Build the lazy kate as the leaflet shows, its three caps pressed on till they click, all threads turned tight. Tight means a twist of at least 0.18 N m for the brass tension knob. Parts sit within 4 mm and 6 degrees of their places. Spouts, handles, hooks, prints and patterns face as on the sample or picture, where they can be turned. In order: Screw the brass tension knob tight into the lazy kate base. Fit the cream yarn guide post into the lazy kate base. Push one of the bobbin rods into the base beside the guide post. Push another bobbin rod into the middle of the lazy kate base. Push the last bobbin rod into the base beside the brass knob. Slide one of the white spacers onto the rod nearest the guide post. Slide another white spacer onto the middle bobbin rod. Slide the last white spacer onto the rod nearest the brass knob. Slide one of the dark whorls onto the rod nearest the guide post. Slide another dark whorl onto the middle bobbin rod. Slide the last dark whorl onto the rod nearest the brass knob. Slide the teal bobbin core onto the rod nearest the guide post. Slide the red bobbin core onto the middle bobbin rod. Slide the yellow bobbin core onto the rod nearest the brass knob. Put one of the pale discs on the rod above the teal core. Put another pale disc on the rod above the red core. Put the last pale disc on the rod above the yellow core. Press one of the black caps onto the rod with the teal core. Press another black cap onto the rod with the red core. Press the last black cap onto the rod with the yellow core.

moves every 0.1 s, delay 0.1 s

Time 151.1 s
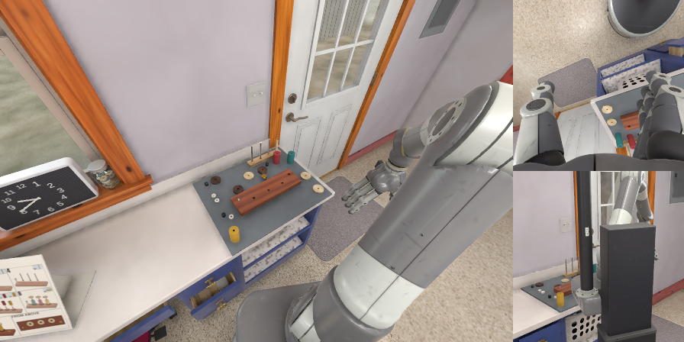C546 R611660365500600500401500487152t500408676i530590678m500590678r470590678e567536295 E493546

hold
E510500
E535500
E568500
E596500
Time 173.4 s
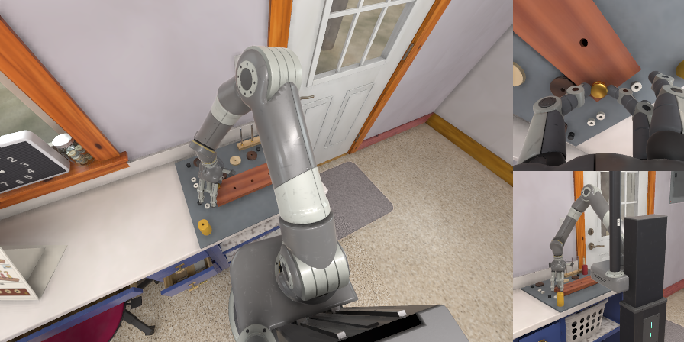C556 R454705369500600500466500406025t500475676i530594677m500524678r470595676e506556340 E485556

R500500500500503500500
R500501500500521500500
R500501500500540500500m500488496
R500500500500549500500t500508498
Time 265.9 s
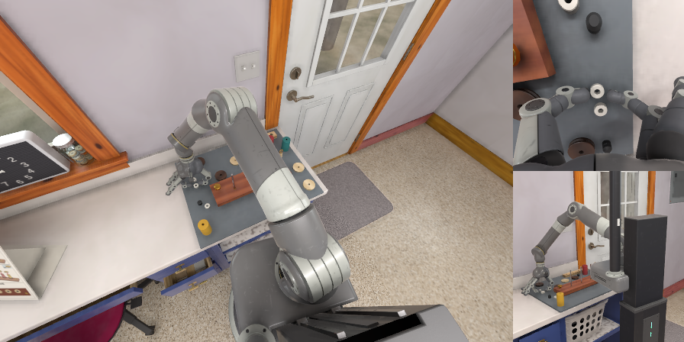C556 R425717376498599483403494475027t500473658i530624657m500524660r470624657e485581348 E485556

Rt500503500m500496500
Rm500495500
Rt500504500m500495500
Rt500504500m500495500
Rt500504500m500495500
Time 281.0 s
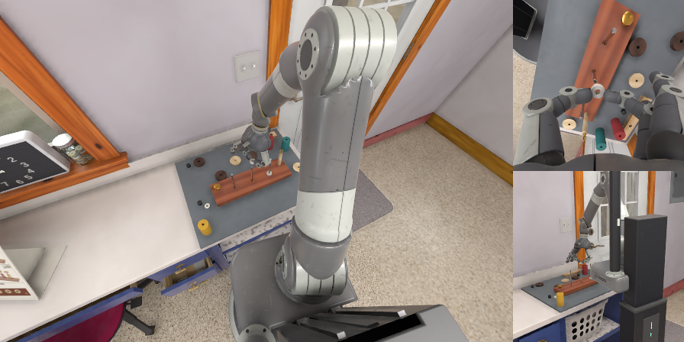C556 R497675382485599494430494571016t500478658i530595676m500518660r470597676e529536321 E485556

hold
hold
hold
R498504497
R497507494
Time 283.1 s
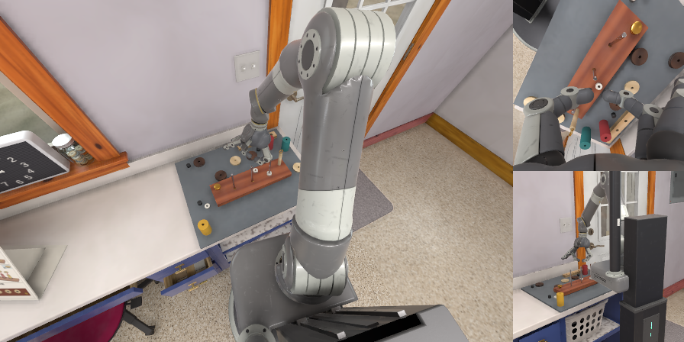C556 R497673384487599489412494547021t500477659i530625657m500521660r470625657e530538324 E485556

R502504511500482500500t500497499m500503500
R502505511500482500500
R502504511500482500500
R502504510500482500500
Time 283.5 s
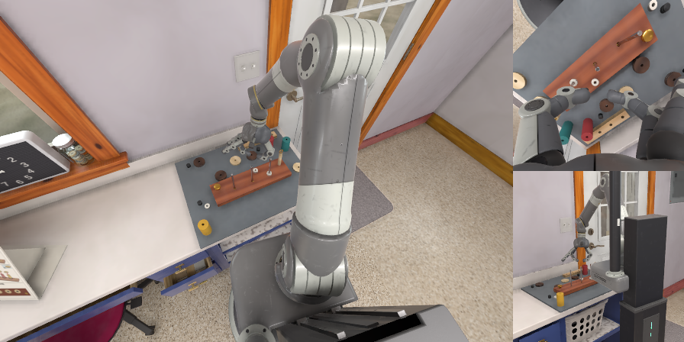C556 R498675389491599486402494521026t500474658i530625657m500524660r470625657e532542330 E485556

R502506510500482500500
R502510511500482500500
R502519509500484500500
R501535505500491500500
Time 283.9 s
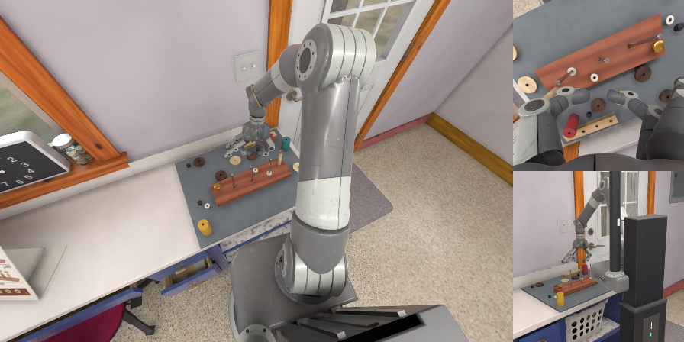C556 R499680394495598484400494494026t500474658i530625657m500524660r470625657e532548337 E485556

R500546501
R500545500
R500537500501500500500
R500525500
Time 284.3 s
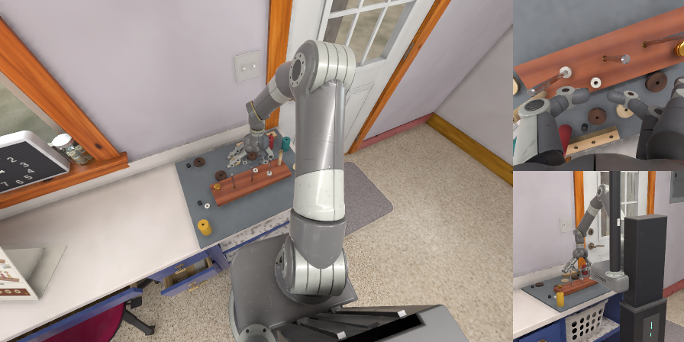C556 R499699394495598483401494491026t500474658i530625657m500524660r470625657e531558346 E485556

R500515500
hold
hold
hold
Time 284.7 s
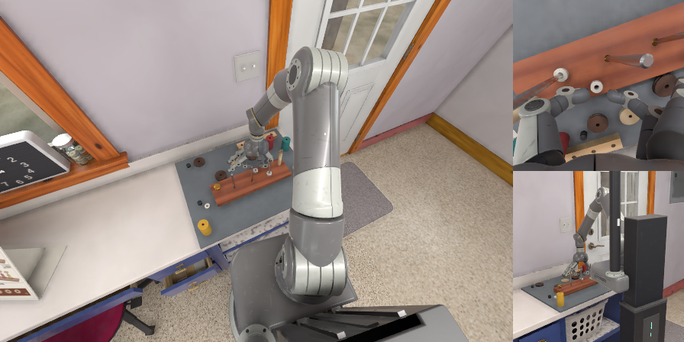C556 R499703394495599484401494491026t500474658i530625657m500524660r470625657e531560348 E485556

R500500500
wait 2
R500507500
R500515500
R499516500
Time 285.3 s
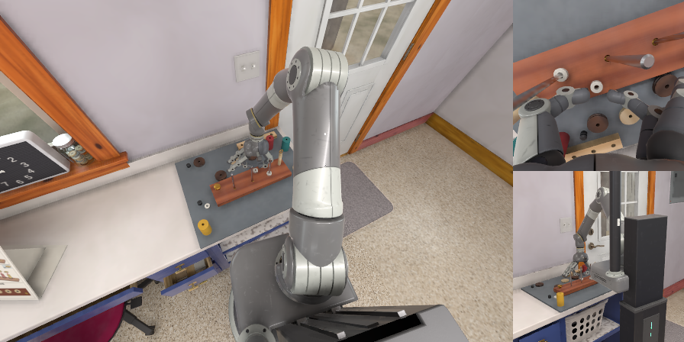C556 R499705394495599484401494491026t500474658i530625657m500524660r470625657e531562350 E485556

R500512500
R500506500
hold
hold
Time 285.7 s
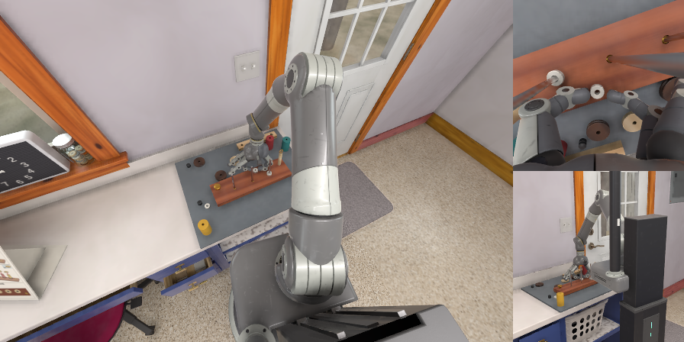C556 R498710394495599484401494491026t500474658i530625657m500524660r470625657e530564351 E485556

Rt500506500m500496500
Rm500495500
Rt500506500
Rt500504500m500495500
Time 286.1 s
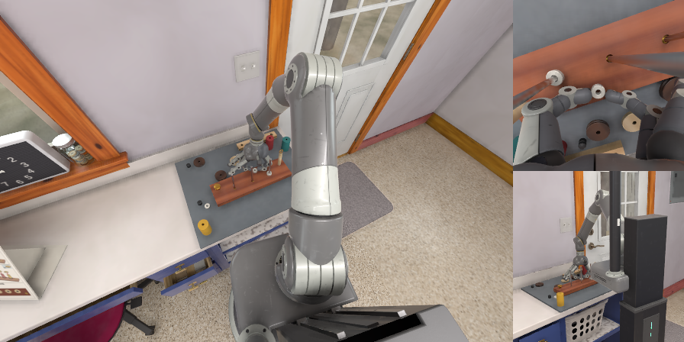C556 R498710394495599484401494491018t500479658i530625657m500520660r470625657e530564351 E485556

Rt500498500m500499500
Rt500500499i500498502m500496498r500498502
Ri500493506m500495497r500495505
Rt500503499m500495498r500493506
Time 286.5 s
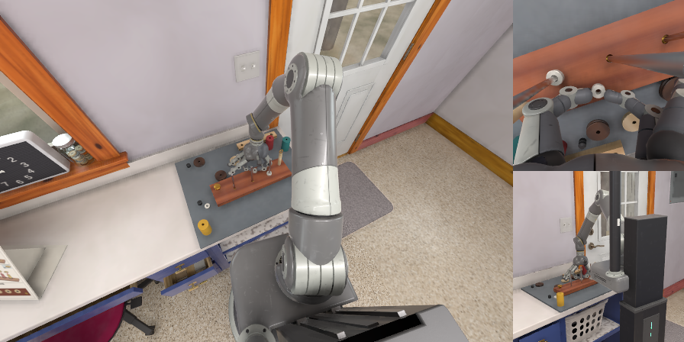C556 R498710394495599484401494491017t500478658i530623658m500519660r470623658e530564351 E485556

Rt500503499i500492506m500495498r500494505
Ri500492506m500494498r500494505
Rt500504498i500492506m500493497r500493505
R500498499t500505498i500492505m500492497r500493505
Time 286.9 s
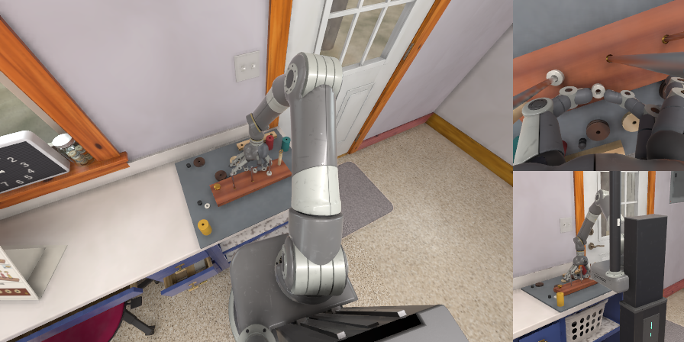C556 R498709394495599484401494491017t500478658i530612667m500519660r470614666e530564351 E485556

R500489500i500492505m500491496r500494504
R500477500t500506497i500492505r500493505
R500462500i500492505r500492505
R500451499i500492505
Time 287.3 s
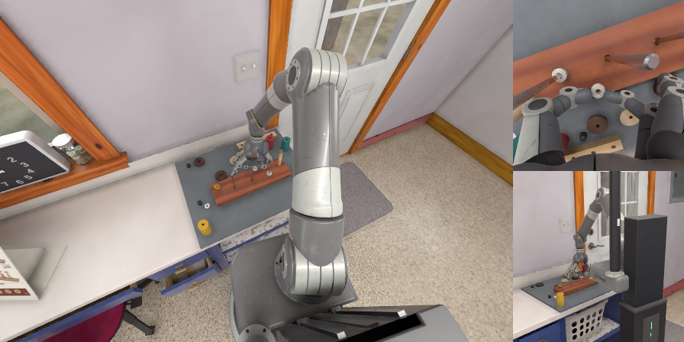C556 R498700394495599484401494491017t500478658i530604672m500519660r470607671e531558346 E485556

R499447496500504500500i500494503r500497502
R498450491500508500500i500496502r500497501
R496460485499513500500
R495471481499516500500i500497501r500498501
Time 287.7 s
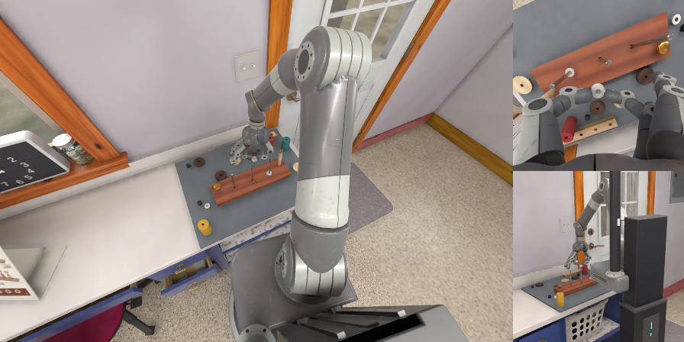C556 R497677389493599485400494506017t500478658i530598675m500519660r470601673e532544333 E485556

R495483482499516500500r500496502
R496492485499514500500
R497499490499510500500
R498503493499506500500
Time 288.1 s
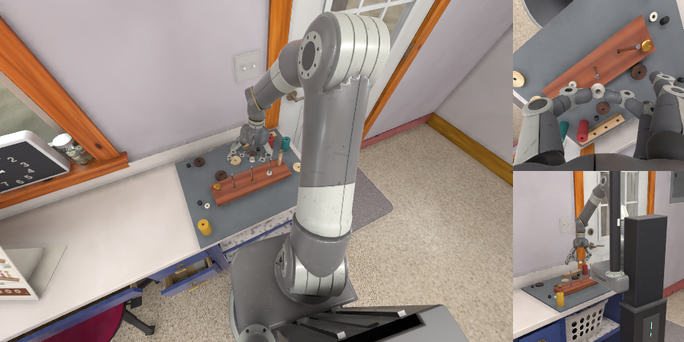C556 R496674383490599486403494524017t500478658i530595676m500519660r470598675e531539326 E485556

Ri500499500r500498501
hold
R500500500
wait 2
R500503496
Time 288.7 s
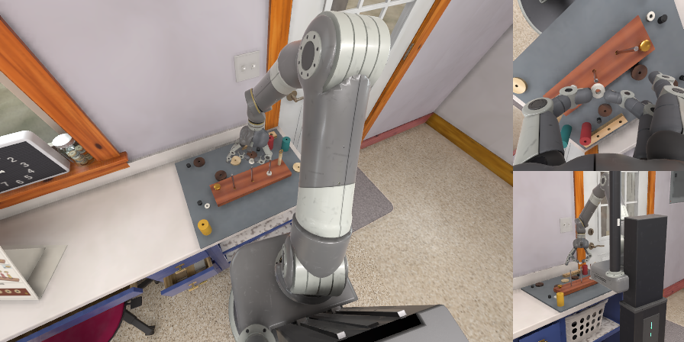C556 R495675383490599486404494526017t500478658i530594676m500519660r470597676e531539326 E485556

R500506493
R500506493
R500505495
R500505497
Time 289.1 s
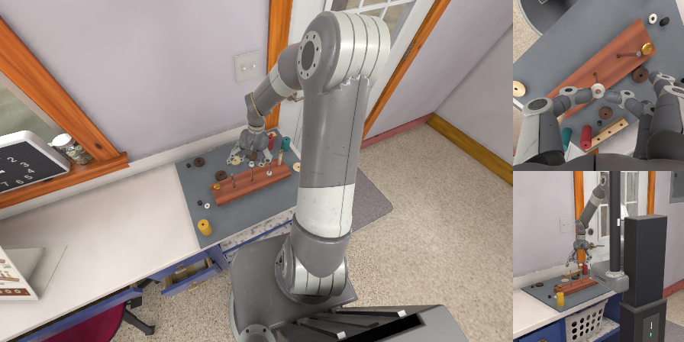C556 R495677380490599486404494526017t500478658i530594676m500519660r470597676e531539326 E485556

R500504499
R500504500
R500504500
R500504500
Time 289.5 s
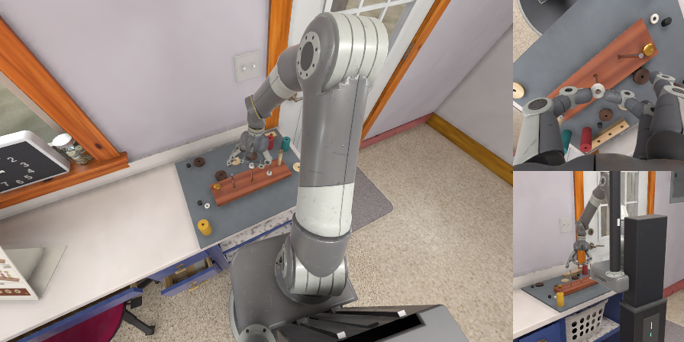C556 R495679380490599486404494526017t500478658i530594676m500519660r470597676e531540327 E485556

R500504500
hold
R500501500
hold
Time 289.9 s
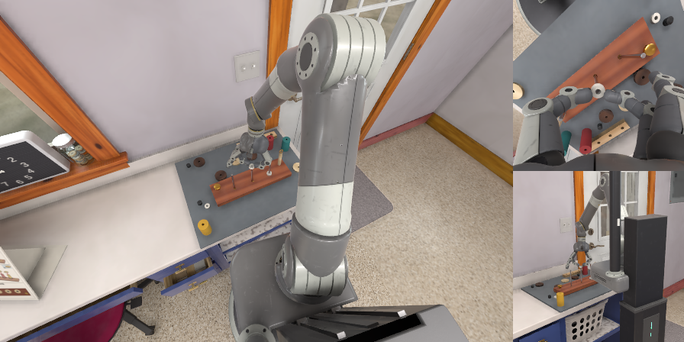C556 R495680380490599486404494526017t500478658i530594676m500519660r470597676e530540328 E485556

hold
R501505501
R501512501
R501521501
R501527500
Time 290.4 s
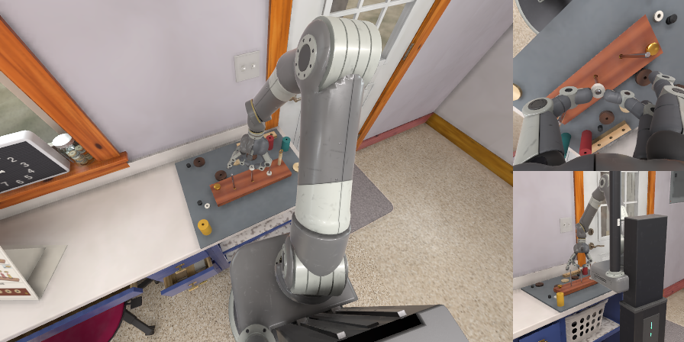C556 R495685380490599486404494526017t500478658i530594676m500519660r470597676e530543331 E485556

R500531500
R500532500
R500531500
R500527499
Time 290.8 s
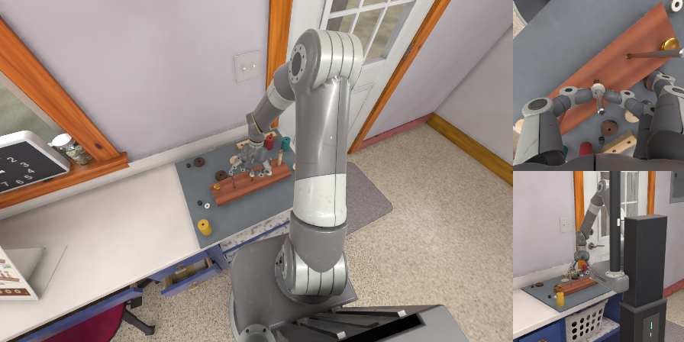C556 R496699380490598486404494526017t500478658i530594676m500519660r470597676e529551340 E485556

R500520499
R500513500t500504498m500493497
R500506500t500501499m500498499
R500502500t500499500m500501500
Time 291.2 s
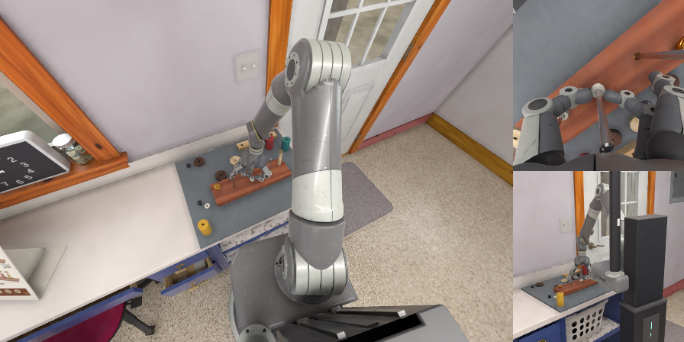C556 R495706380490599486404494526017t500478658i530594676m500519660r470597676e529555343 E485556

Rt500498500m500502500
Rt500497500m500503500
Ri500510495m500503500r500509495
Rt500499500i500520489r500516490
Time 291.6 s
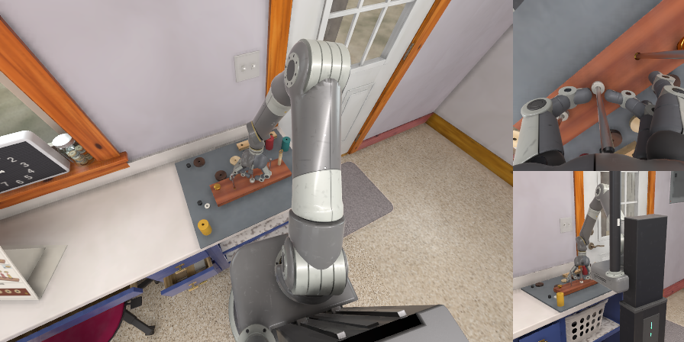C556 R495706380490599486404494526022t500476658i530598674m500521660r470600674e529555343 E485556

Ri500518490r500520487
Ri500516490r500516489
Ri500512491r500513491
Ri500511492r500509493
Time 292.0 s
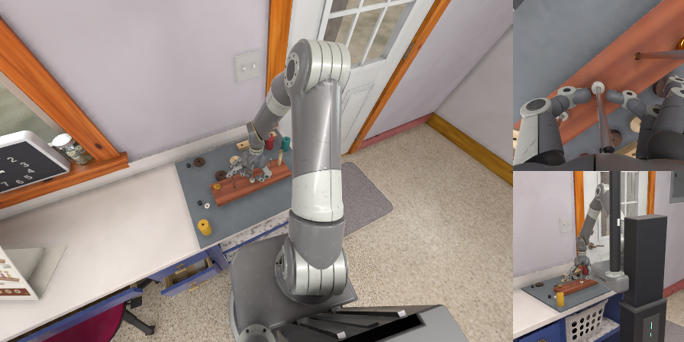C556 R495706380490599486404494526023t500476658i530617663m500522660r470619662e529555343 E485556

Ri500508494
hold
R500499499i500501499
R500490499r500501499
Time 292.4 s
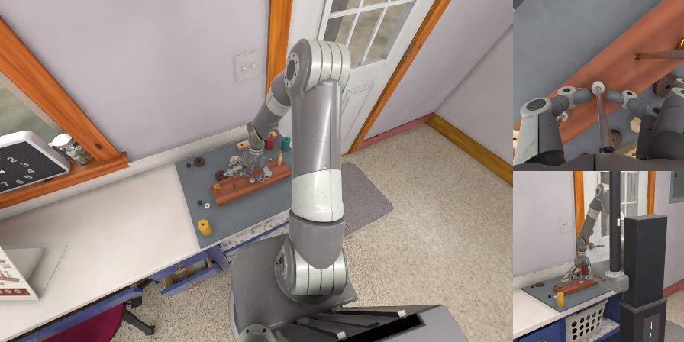C556 R495706380490599486404494526023t500476658i530624658m500522660r470624658e529554343 E485556

R500479500
R500466500i500502498
R500456500
R500450500
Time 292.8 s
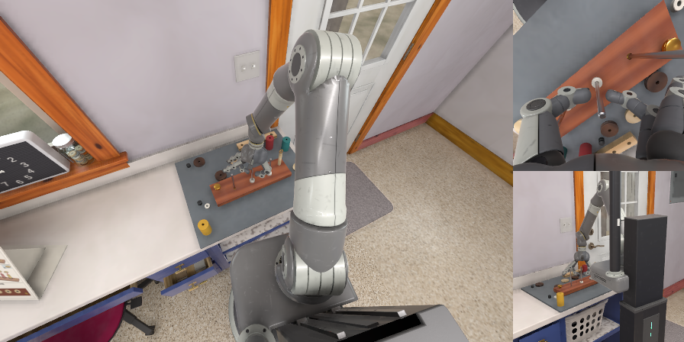C556 R495692380490599487404494526023t500476658i530623659m500522660r470624657e530546335 E485556

R500449500i500503497
R500449500
R498452499500501500500t500498500m500502500
R488470493501506499500
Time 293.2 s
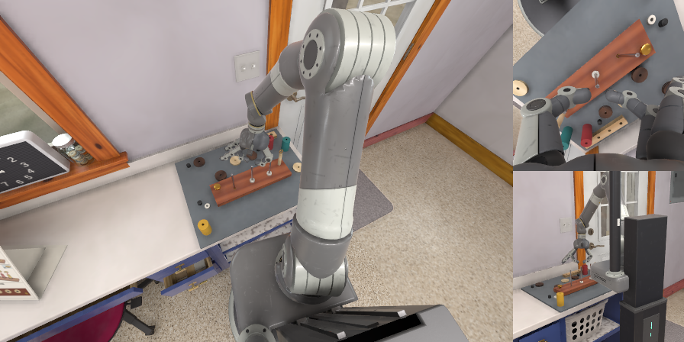C556 R495670380490599487404493526023t500476658i530622659m500522660r470624657e531536320 E485556

R477491486503512498500
R470507483504516498500
R468514481504517498500
R468516481505516498500
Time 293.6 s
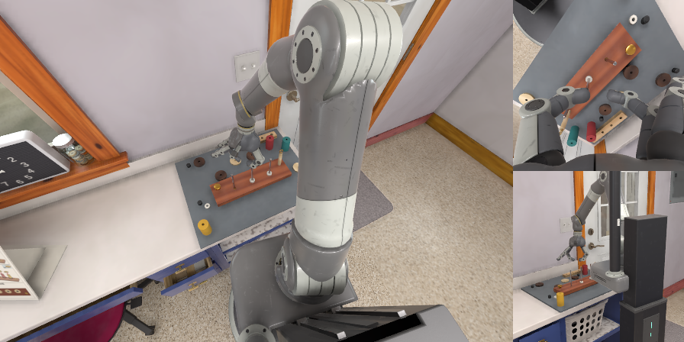C556 R483670373491599495412494547026t500474658i530622659m500524660r470625657e524533315 E485556

R468517481505516497500
R468521480505516497500
R469525481505516497500
R470527482504516497500
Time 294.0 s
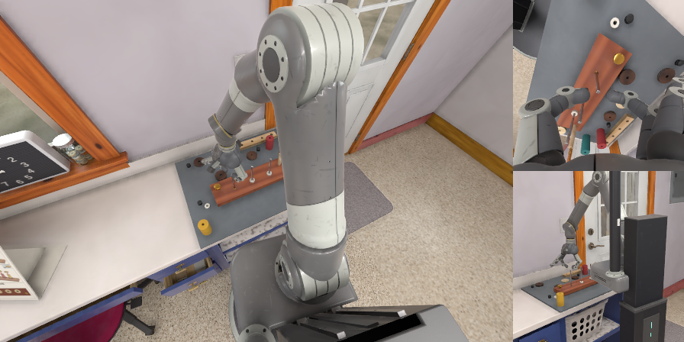C556 R468681364496600505428494569026t500474658i530622659m500524660r470625657e512534313 E485556

R470529482503516497500
R470530482504515496500
R471530483504515496500
R470530483503515496500
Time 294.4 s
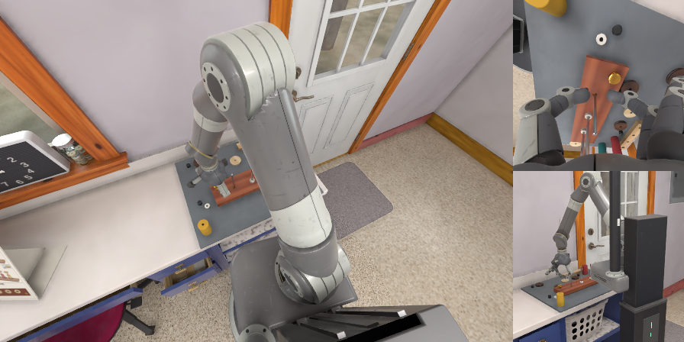C556 R455695356504599509446494584026t500474658i530622659m500524660r470625657e492541313 E485556

R470531482503516496500
R473530484503514496500
R478528487502511497500
R486523492501507498500
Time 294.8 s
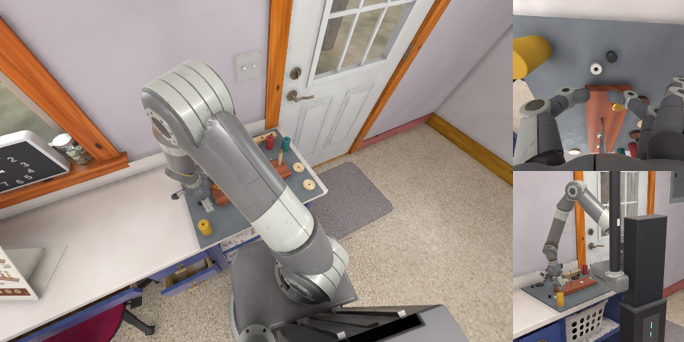C556 R444708350512599511463495593026t500474658i530622659m500524660r470625657e473552310 E485556

R494516496501503500500
R498509499
R500503500
R500500500500500500500
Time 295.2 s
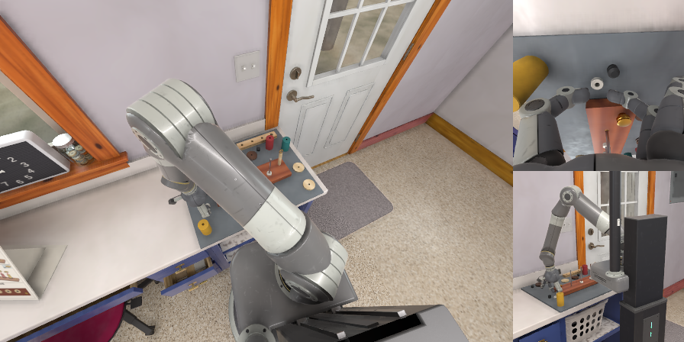C556 R443711349512599511464494593026t500474658i530622659m500524660r470625657e468556310 E485556

hold
hold
R500501501
R501507501
R501514501
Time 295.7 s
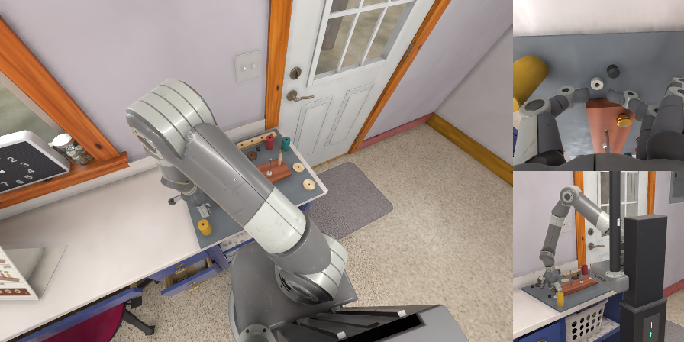C556 R443712349512599511464494593026t500474658i530622659m500524660r470625657e468557310 E485556

R501515501
R500512500
hold
R500501500
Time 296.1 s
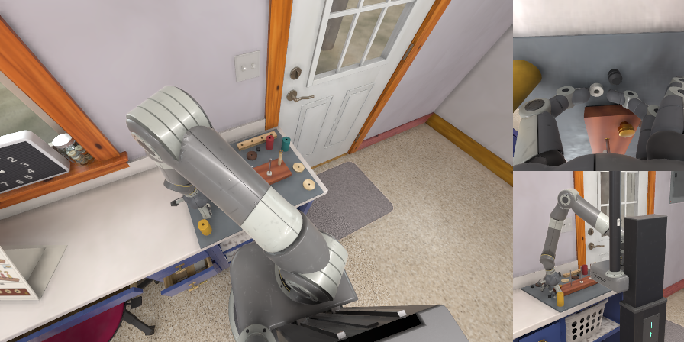C556 R443717349513599511464494593026t500474658i530622659m500524660r470625657e465560311 E485556

hold
Rt500505500i500502498m500495500
Rt500506500
Rm500495500
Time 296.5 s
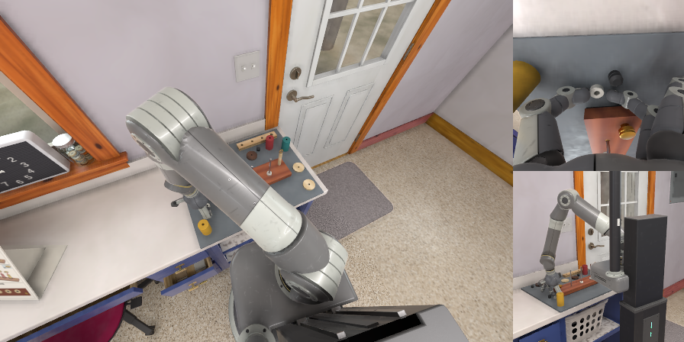C556 R443717349512599511464494593021t500477658i530622660m500521660r470625657e465560311 E485556

Rt500504500i500503497m500495500
Rt500498500m500499500
Rt500500499i500502498m500496498r500498502
Rt500501498i500499500m500495497r500493506
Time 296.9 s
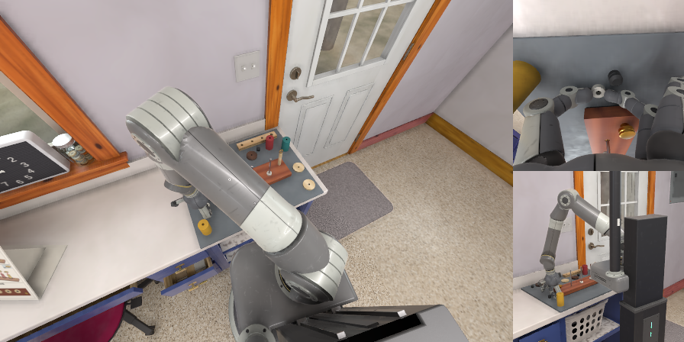C556 R443717349512599511464494593018t500478658i530621661m500519661r470624657e465560311 E485556

Rt500503498i500498501m500494497
Ri500498501m500495498r500492506
Ri500499500r500493505
Rt500504499i500501500m500494498r500492506
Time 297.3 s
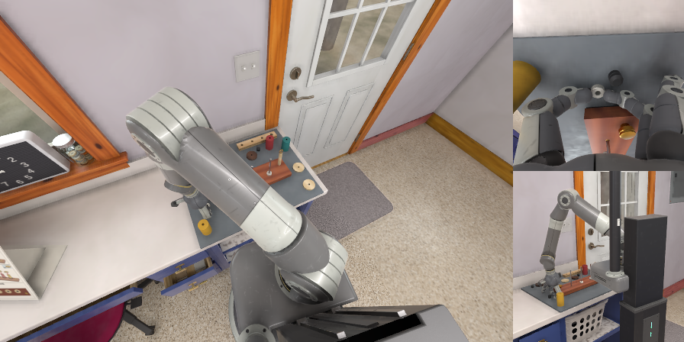C556 R443717349512599511464494593017t500478657i530613667m500518660r470616664e465560311 E485556

R501499500t500504498i500501499m500493497r500492505
R501490500t500505498i500500499m500492497r500492505
R502479501t500506498i500496502m500491496r500492505
R509468506500501500500i500492505r500492505
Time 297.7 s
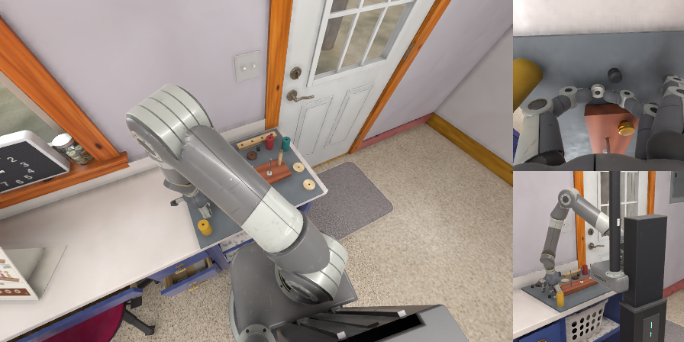C556 R444711350512599511464494593016t500478658i530610668m500518660r470605671e468557310 E485556

R517460511t500506497i500492505r500492505
R524457515500502500500i500492505r500493503
R527459517500502500500i500492504r500496502
R528460518499502499500
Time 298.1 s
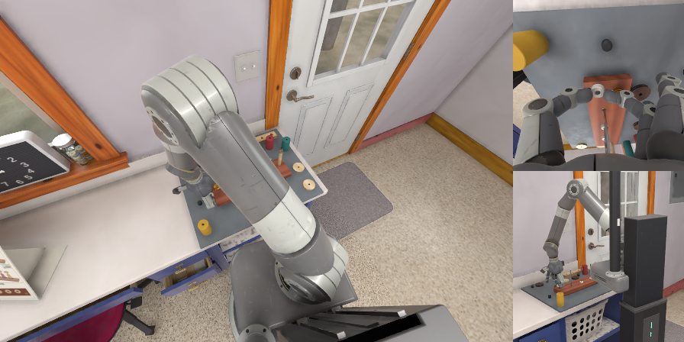C556 R455692357512599511467493594016t500478658i530601674m500518660r470598675e482544308 E485556

R528460519499503499500i500495502r500497501
R528461519i500495502
R529465519500502499500
R528475518500503499500
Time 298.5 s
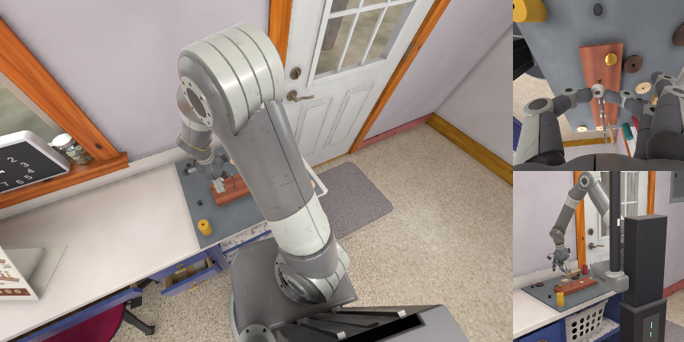C556 R466678364512599511470494595016t500478658i530596675m500518660r470595676e496535305 E485556

R526487517
R520496513500502499500t500505497m500492496
R513501508t500503498m500495498
R505502504i500504499m500496498r500504498
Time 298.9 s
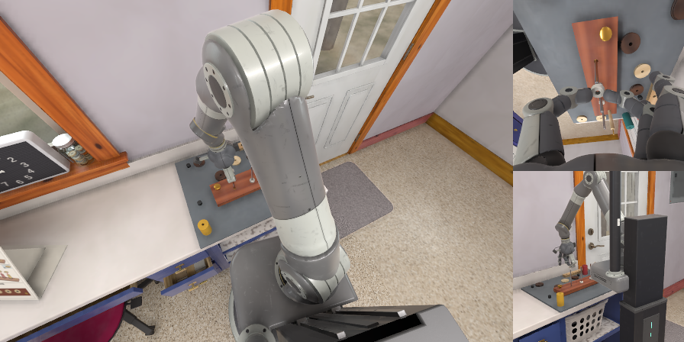C556 R475674370513599510472494596016t500478658i530595676m500518660r470594676e501534306 E485556

Ri500506497r500507497
R500500500i500507497r500508496
Ri500505497r500506497
hold
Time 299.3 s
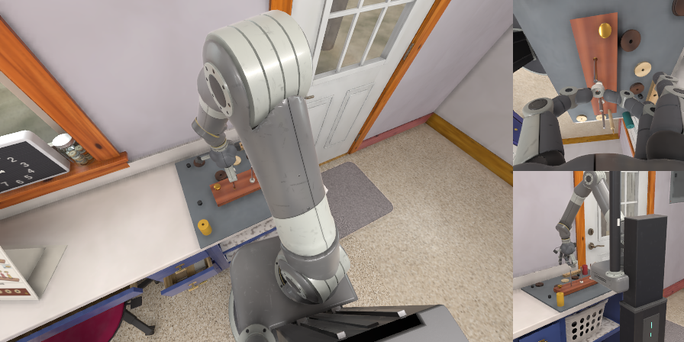C556 R475675370514599510472494596016t500479658i530602673m500518660r470602672e501534306 E485556

hold
R499503499i500502499r500502499
R498505497
R498506497499500501500
R499505498
